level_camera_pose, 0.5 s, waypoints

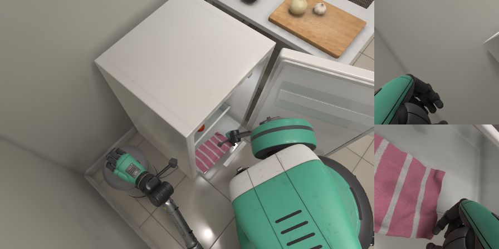R 227 1521 514, 31 91 -27, -32 37 87, 5, tips 15 33 124, 15 64 126, 6 44 74, -10 40 66, -22 39 60. L -279 834 238, -57 70 43, 56 72 -41, 20, tips 15 -29 125, 21 -64 125, 4 -64 125, -12 -65 122, -28 -68 109. Camera 1637, -4 92 39, 100 5 0
R557880378531591473468537587005t500500500i500500500m500500500r500500500l500500500 L430708309443570543556572459020t500500500i500500500m500500500r500500500l500500500

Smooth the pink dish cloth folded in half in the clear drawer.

R553873388522597487462521590004t500500501i500497500l500500499 Lt500501500
